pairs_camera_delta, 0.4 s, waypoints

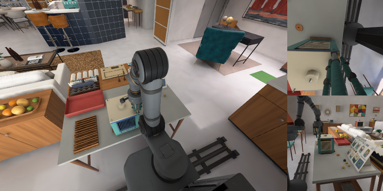R -46 110 755, 0 67 74, 92 29 -26, 36. Base. Camera 874, 0 -67 -74

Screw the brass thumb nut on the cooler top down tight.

position x=+0 y=+0 z=+0 rotation rx=-0.2 ry=-32.6 rz=-35.4 | base forward=+0 left=+0 turn_left=+0.0
